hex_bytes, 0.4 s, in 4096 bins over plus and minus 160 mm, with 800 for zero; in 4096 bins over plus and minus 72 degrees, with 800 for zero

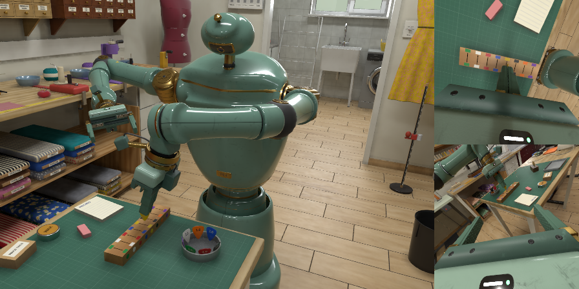R -286 339 972, 40 24 -89, -92 15 -37, 110. L -136 399 663, -28 96 10, 34 0 94, 0. Camera 464, 1 35 94, 100 -4 0

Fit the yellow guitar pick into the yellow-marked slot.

8008007FF8008008000008017F981C800800800FF7
